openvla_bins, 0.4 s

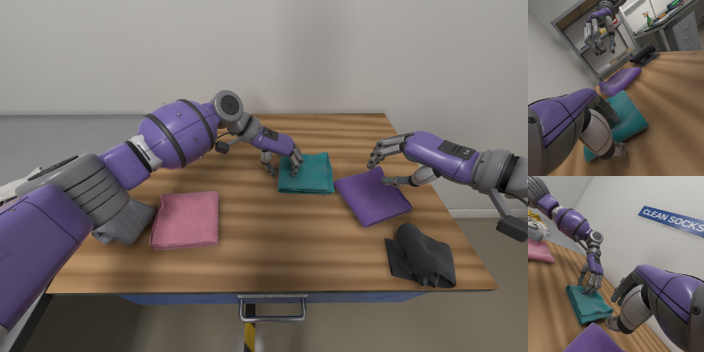R 236 -9 422, -31 29 91, -57 -82 7, 26, tips 15 26 124, 21 67 125, 4 68 125, -13 67 122. L 51 -11 570, 20 65 73, -98 7 21, 35, tips 15 -22 124, 21 -72 125, 4 -71 125, -12 -72 122. Base. Head 0 50. Camera 1254, 0 -64 -77

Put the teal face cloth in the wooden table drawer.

128 128 128 128 128 128 70 128 128 128 128 128 128 128 128 128 128 128 128 128 132 132 128 128 128 89 128 127 128 128 128 128 128 129 128 128 129 128 128 128 128 128 128
